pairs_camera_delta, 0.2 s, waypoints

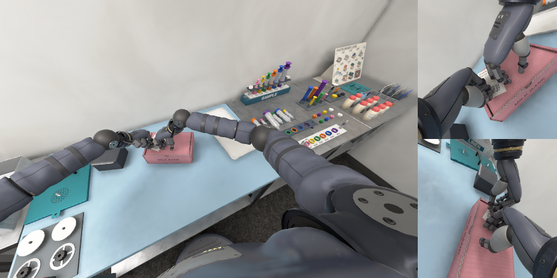R -207 42 693, 1 64 77, -98 -14 13, 26, tips 15 27 124, 21 68 126, 4 67 126, -12 67 122, -28 69 109. L -291 36 693, 12 59 80, -25 80 -55, 0, tips 15 -42 124, 22 -51 125, 4 -51 125, -13 -51 121, -28 -53 109. Base. Head -19 50. Camera 1507, 0 -65 -76

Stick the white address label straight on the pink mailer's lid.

R: position x=+1 y=+5 z=+5 rotation rx=-0.8 ry=+0.9 rz=-0.8 grip=+2 thumb thumb_x=-1 thumb_y=+0 thumb_z=+0 index index_x=+0 index_y=-1 index_z=+0 middle middle_x=+0 middle_y=+3 middle_z=+2 ring ring_x=+0 ring_y=+0 ring_z=+0 little little_x=+0 little_y=+0 little_z=+0 | L: position x=+1 y=-2 z=-1 thumb thumb_x=+1 thumb_y=-3 thumb_z=-1 index index_x=-1 index_y=+3 index_z=-1 middle middle_x=+0 middle_y=+1 middle_z=+0 ring ring_x=+0 ring_y=+0 ring_z=+0 little little_x=+0 little_y=+0 little_z=+0 | base forward=+0 left=+0 turn_left=+0.0 | head pan=+0.1 tilt=+0.0
